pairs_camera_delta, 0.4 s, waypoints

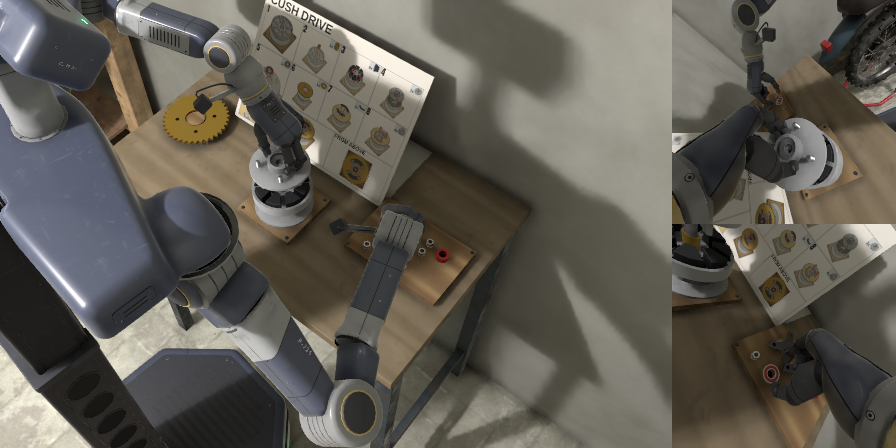R 103 40 1381, 0 56 83, 16 -82 55, 22, tips 15 21 124, 15 72 125, 7 44 73, -10 40 66, -21 39 60. L -110 -124 1372, 0 56 83, -78 -52 35, 41, tips 15 -18 125, 24 -73 126, 6 -74 125, -10 -43 56, -22 -42 51. Base. Camera 1226, 0 -56 -83

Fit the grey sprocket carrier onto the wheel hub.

R: position x=-1 y=+0 z=+2 rotation rx=-0.1 ry=+0.0 rz=-0.2 thumb thumb_x=+0 thumb_y=+0 thumb_z=+0 index index_x=+0 index_y=+0 index_z=+0 middle middle_x=+0 middle_y=+0 middle_z=+0 little little_x=+0 little_y=+0 little_z=+0 | L: position x=-1 y=-1 z=+0 grip=-15 thumb thumb_x=+2 thumb_y=-23 thumb_z=-5 index index_x=-1 index_y=+12 index_z=-3 middle middle_x=+0 middle_y=+12 middle_z=-4 ring ring_x=+0 ring_y=+0 ring_z=+0 little little_x=+0 little_y=+0 little_z=+0 | base forward=+0 left=+0 turn_left=+0.0
